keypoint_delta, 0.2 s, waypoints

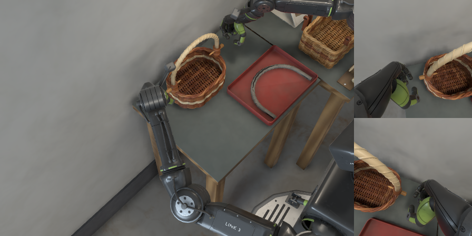R 130 1219 939, -5 93 -37, -62 26 74, 11, tips 17 29 107, 18 66 108, 6 43 74, -10 40 65, -22 39 59. L -95 1216 723, 46 87 20, 74 -25 -62, 11, tips 17 -28 107, 17 -65 108, 6 -44 74, -10 -40 66, -22 -39 59. Camera 2088, -4 88 47, 100 5 0

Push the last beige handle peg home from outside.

R568449492504499496498501503t501499500i500500500m500500500r500500501l500500500 L507449432503499496497501501t500501500i500500500m500500501r500500500l500500500
